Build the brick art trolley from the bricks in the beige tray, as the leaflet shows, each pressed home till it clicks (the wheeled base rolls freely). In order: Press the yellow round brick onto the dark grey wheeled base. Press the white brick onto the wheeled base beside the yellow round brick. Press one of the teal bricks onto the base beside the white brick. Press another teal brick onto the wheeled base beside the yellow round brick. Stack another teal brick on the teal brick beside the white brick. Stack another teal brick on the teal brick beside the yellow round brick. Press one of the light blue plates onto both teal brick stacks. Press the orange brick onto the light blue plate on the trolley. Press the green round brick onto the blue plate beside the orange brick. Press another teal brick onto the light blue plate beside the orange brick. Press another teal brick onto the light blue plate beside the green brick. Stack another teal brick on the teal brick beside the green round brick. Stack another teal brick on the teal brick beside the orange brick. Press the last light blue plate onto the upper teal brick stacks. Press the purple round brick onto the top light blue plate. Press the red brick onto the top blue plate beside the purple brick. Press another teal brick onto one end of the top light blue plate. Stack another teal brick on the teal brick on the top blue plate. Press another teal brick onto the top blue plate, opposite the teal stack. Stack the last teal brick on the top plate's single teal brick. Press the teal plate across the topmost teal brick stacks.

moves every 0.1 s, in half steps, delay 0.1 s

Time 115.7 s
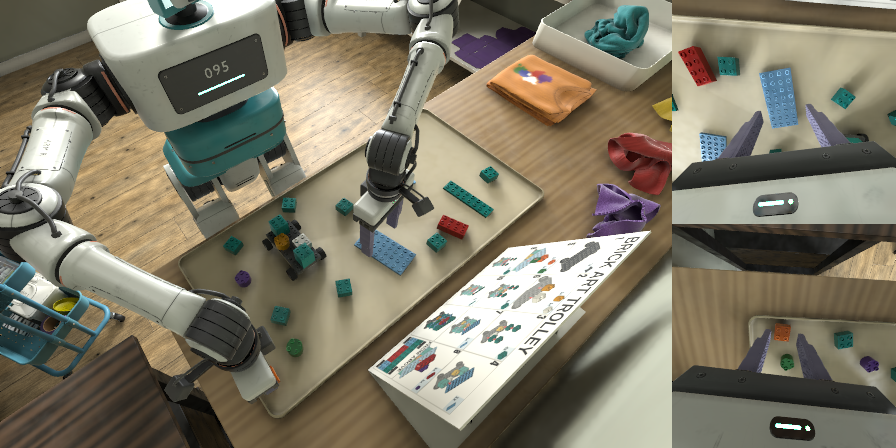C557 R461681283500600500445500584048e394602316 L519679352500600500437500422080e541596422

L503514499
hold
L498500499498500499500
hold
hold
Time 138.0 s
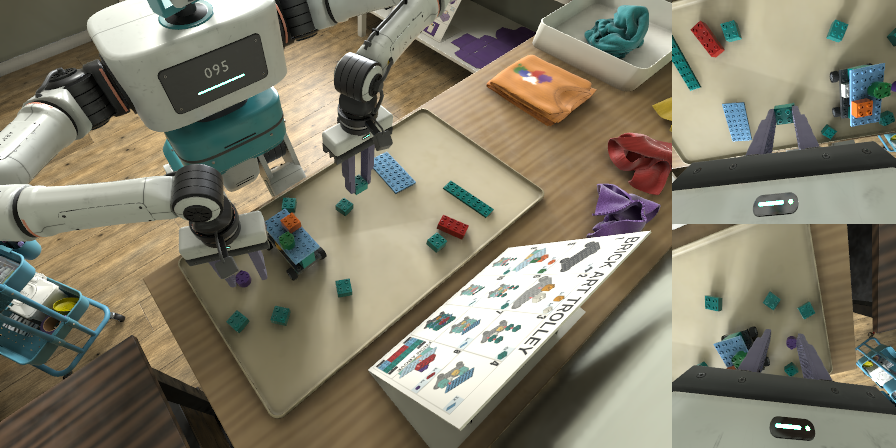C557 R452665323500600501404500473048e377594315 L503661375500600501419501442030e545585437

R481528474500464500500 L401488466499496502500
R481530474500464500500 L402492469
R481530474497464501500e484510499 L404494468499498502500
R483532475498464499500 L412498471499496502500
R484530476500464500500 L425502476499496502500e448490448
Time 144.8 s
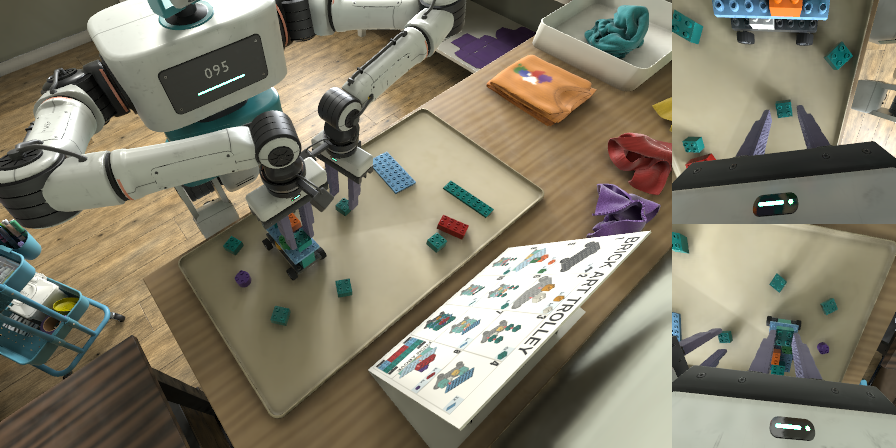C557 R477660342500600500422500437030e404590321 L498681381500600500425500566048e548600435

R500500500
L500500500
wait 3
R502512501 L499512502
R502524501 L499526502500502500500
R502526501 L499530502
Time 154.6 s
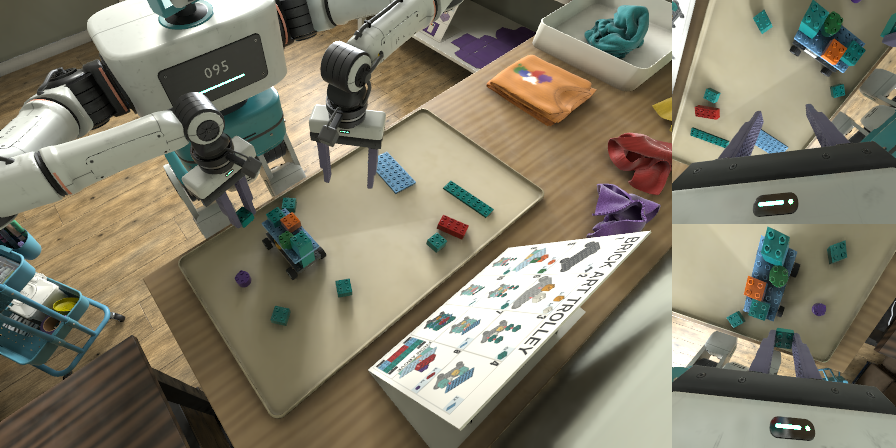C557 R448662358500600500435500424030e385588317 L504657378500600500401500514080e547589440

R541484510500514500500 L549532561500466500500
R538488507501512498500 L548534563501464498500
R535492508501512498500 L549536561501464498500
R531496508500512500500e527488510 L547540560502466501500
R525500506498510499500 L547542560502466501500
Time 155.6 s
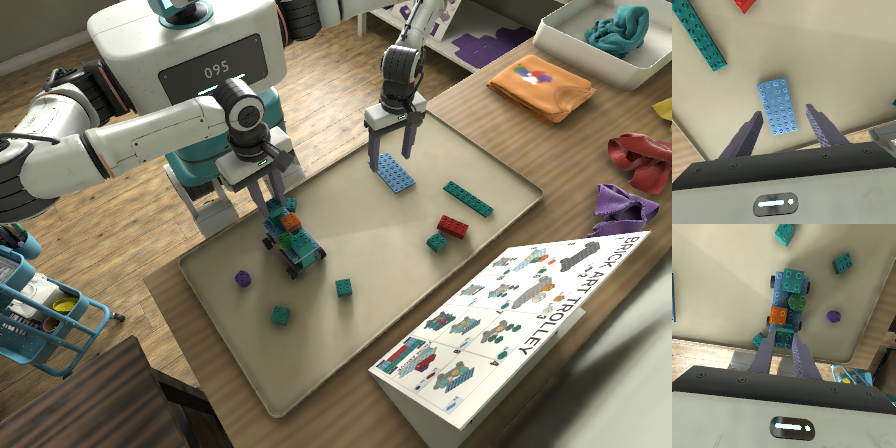C557 R461661361501600500422501437030e398586321 L527679408500600499412499453080e550604479

R500506500 L508522510
L502512504
L502504501500500500500
hold
hold
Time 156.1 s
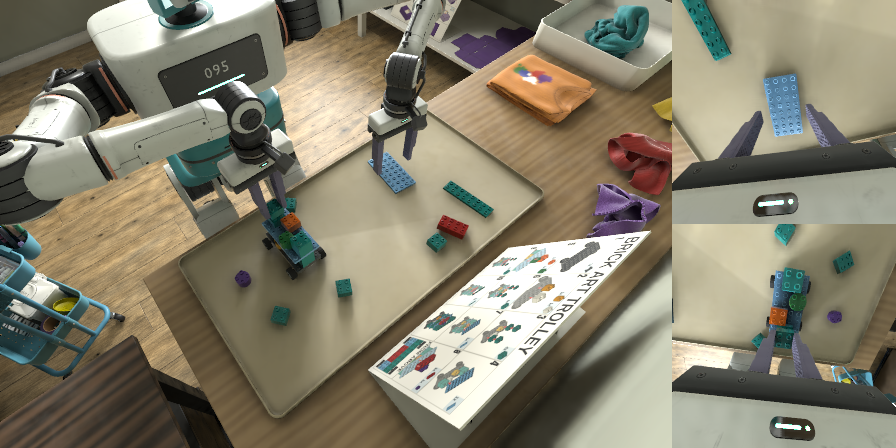C557 R461662361500600500422500437030e398587320 L529683410500600500414500448080e549607482

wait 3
R501504498 L499512497
R501506498 L498524496500498500500
R501508498 L498528499
R500506500 L500526500500500500460
R500506500 L500520500500500500460
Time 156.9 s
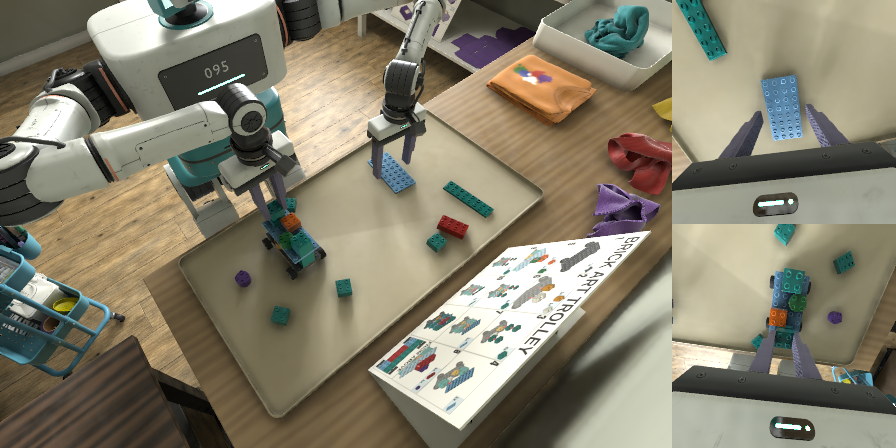C557 R461663361500600500422500437030e398587320 L528687410500600500415500448080e550607481

R500506500 L500510500500500500460e500494496
R500514500 L500504500
R499522502
R499524502 L500502500500500500460
R500522500 L500502500500500500490
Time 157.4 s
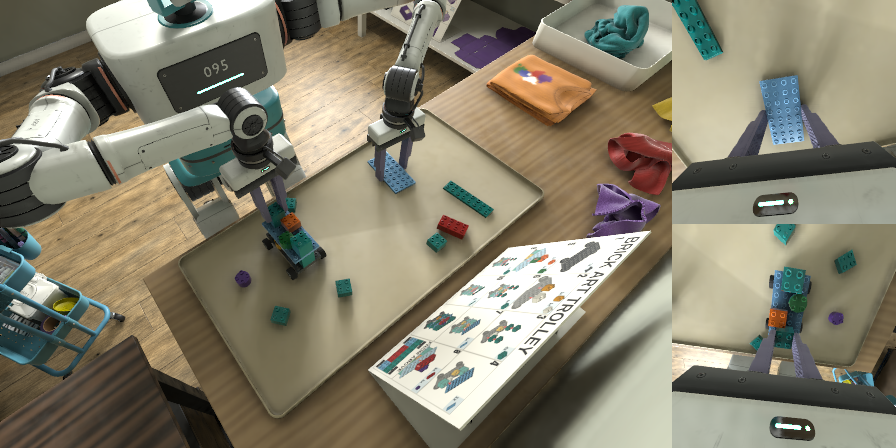C557 R461665361501600500422500437030e399588320 L528690410500600500415500448063e550607480

R500518500 L500502500500500500490
R499514502 L500502500500500500490
hold
hold
R500512500
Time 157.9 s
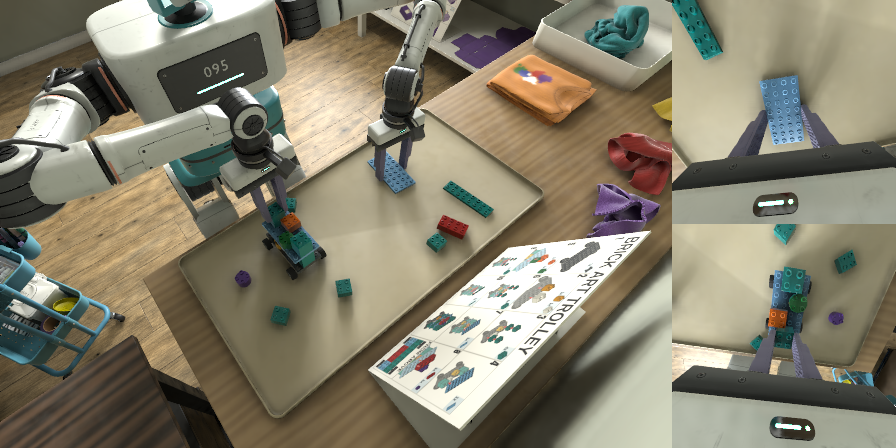C557 R461665361501600500422500437030e399588320 L528690410500600500415500448063e550607480

hold
hold
hold
R500506500500500500518
R500502500
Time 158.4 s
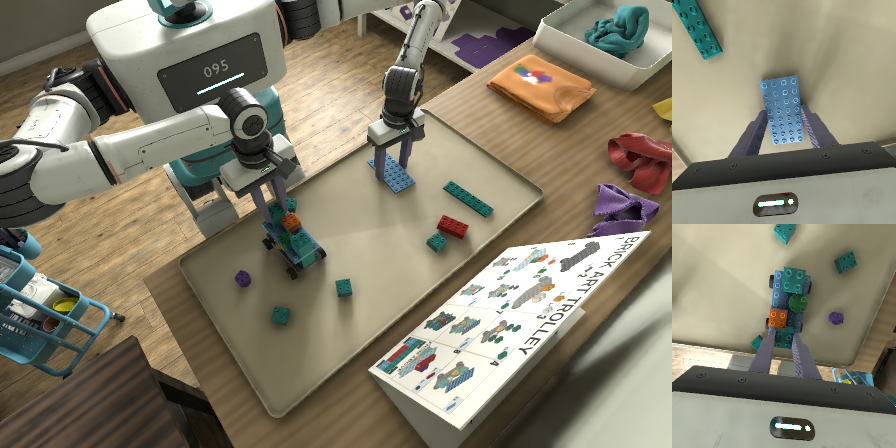C557 R461665361501600500422500437030e399588320 L528690410500600500415500448063e550607480

R500500500
hold
hold
hold
hold
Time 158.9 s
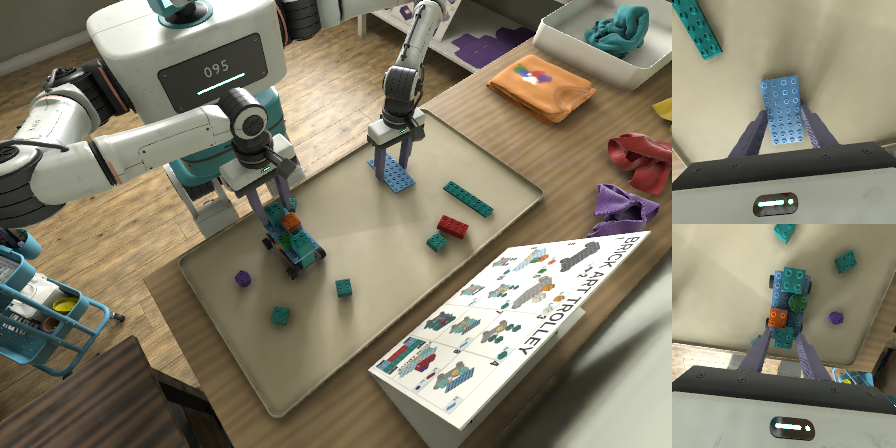C557 R461665361500600500422500437048e399588320 L528690410500600500415500448063e550607480

hold
R500492500 L500488500
R500480500 L496472495
R495466497500498500500 L480454480500498500500
R488458493502496501500 L462444462500496500500
R476462482500494500500 L448444448500496500500
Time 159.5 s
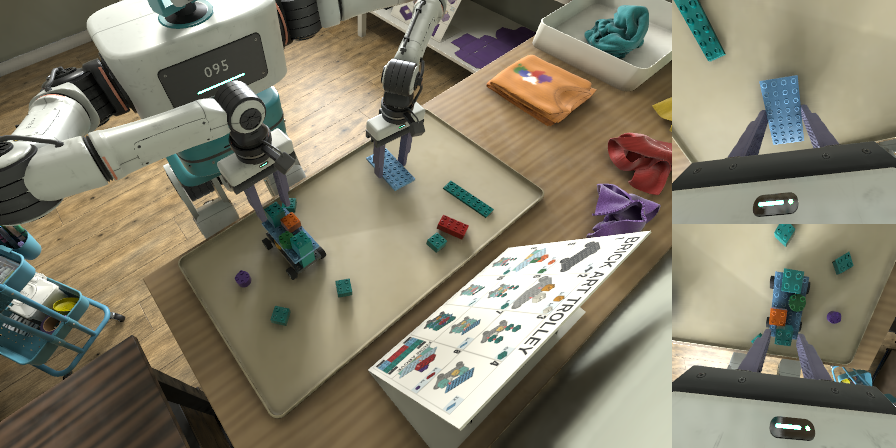C557 R461660361500600500423500437048e398586320 L527684408500600500415500447063e550605478

R460472473500490500500 L440448441500496500500e506460412
R447486464500486500500 L438450437500496500500e499456405
R437500458499486502500e425508488 L435454435499496502500e492458405
R436510455499486502500e422514489 L433458434499494502500e483462407
R436516455502486501500e421522490 L435460435499494502500e475464409
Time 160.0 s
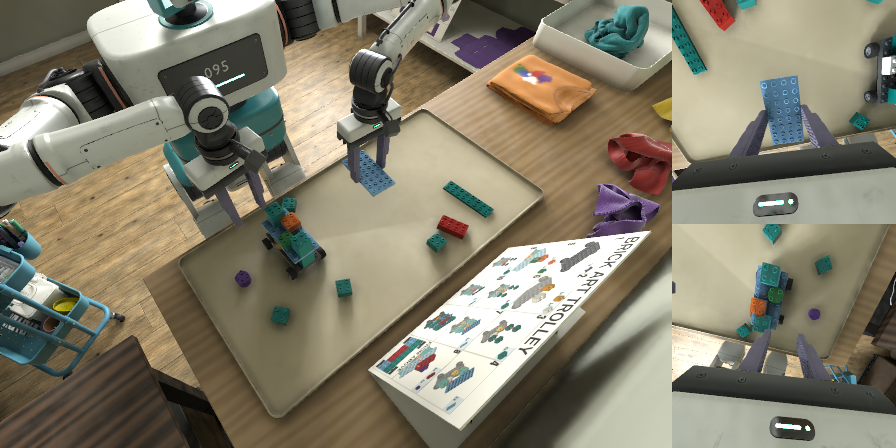C557 R447655351501600500430500428048e378587317 L508669390501600500418501443063e550592449

R435522457502486501500 L434460432499496502500
R437526458499486502500 L434464432499496502500
R438528459499486502500 L435468435500496500500
R441532458499486502500 L437472439498496499500
R445534460499486502500 L443478445497496501500
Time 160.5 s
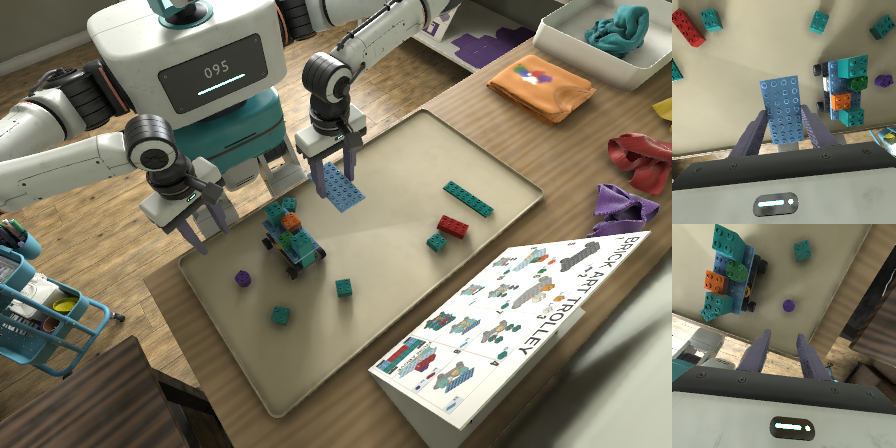C557 R430661340500600501441501419048e356596317 L490658372501600501420501440063e539585424

R450534466500488500500 L454484452499496502500e463484450
R460532473500490500500 L464492463499496502500
R470528481499492502500 L472500473
R483520489 L486508484
R493514496498498499500 L497510493
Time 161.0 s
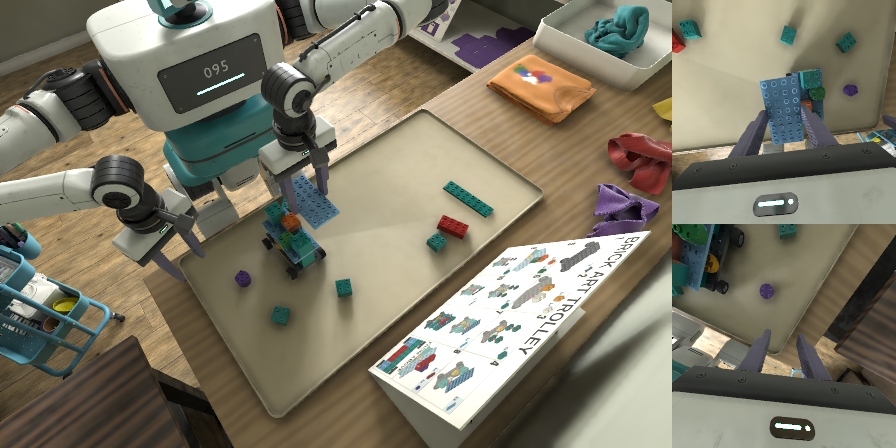C557 R419669332500600501449500414048e345601320 L480656361500600500422500437063e532583415

R499508497 L500508500
R500502500500500500500
R500500500
hold
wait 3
L494500494500498500500
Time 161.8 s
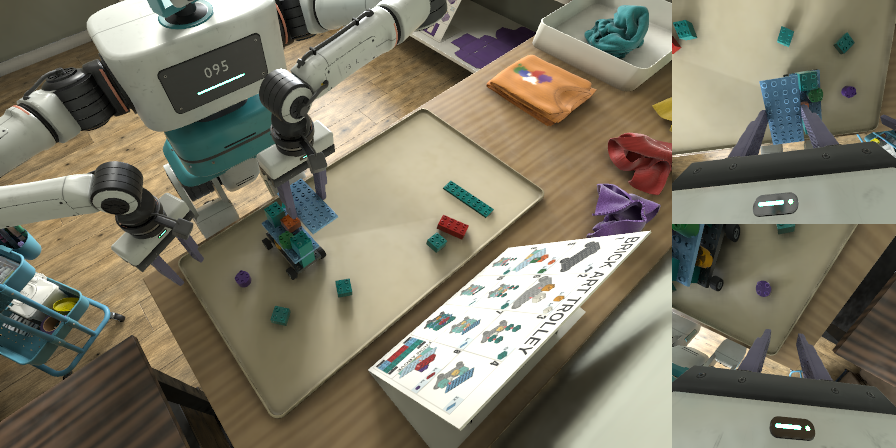C557 R418671331500600500450500414048e344602320 L479657361500600500422500437063e532583414

L486502489
L476502482
L470502476
L468504475
L468506475
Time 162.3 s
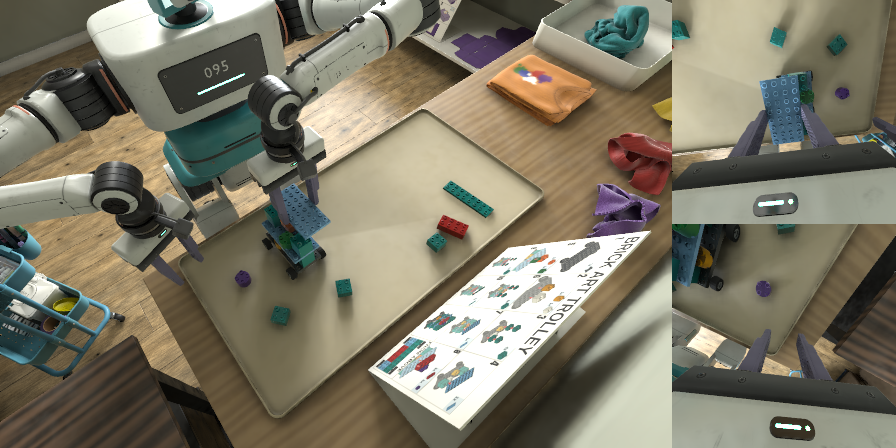C557 R418671331500600500450500414048e344602320 L474658357500600500423500437063e528584409

L475506480
L482508487
L492508495
L498506499
L500506500
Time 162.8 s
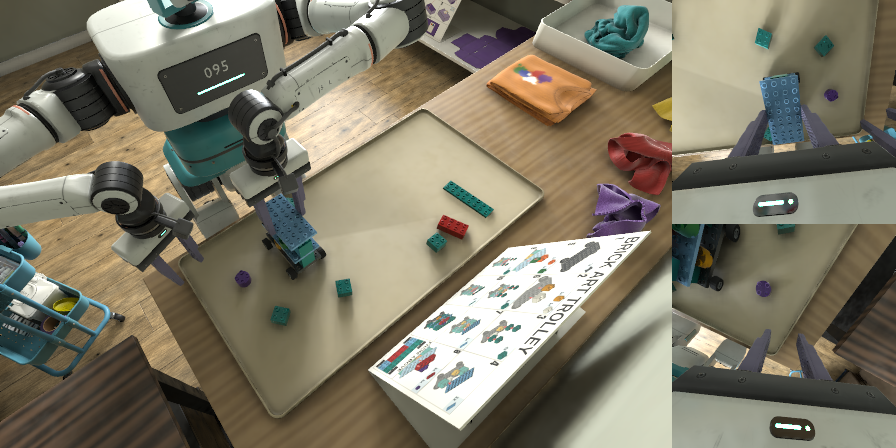C557 R418671331500600500450500414048e344602320 L469659352500600500423500437063e523585404

L500508500
L500516500e498500499
L500528500
L500536500
L500538500
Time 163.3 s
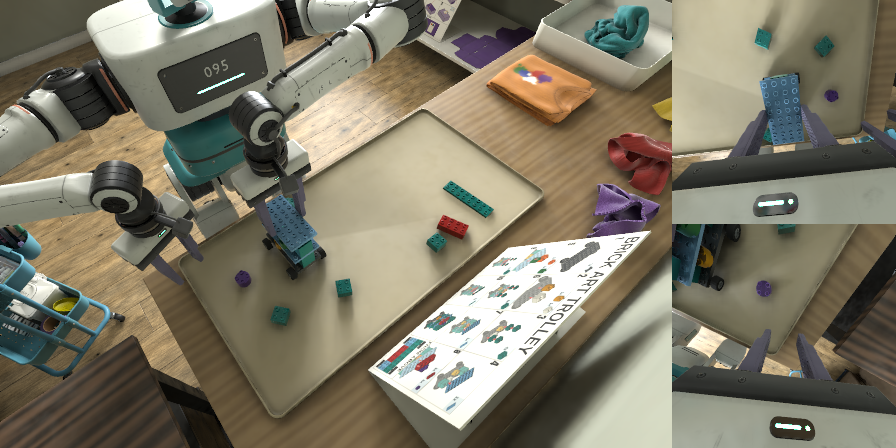C557 R418671332500600500450500414048e344602320 L469660352500600499423500437063e523585404

L499532502
L499526502
hold
hold
hold
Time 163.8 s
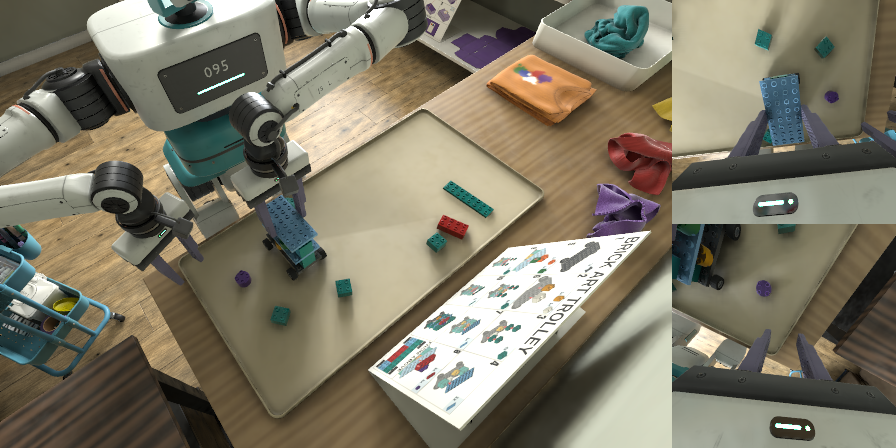C557 R418671332500600500450500414048e344602320 L469661352501600499423500436063e523585404

L499534502
L499540502
L498542503
hold
L499536502
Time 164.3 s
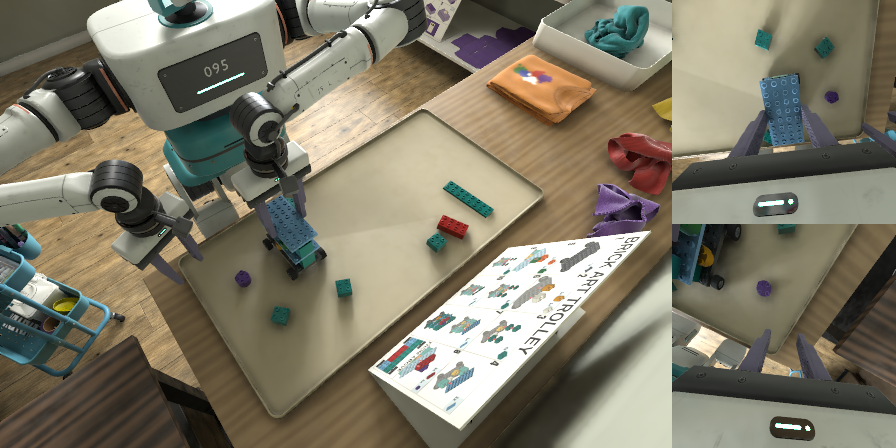C557 R418671332500600500450500414048e344602320 L469661352501600498423500436063e523585404

L499532502
L498530503
L498530503
hold
hold
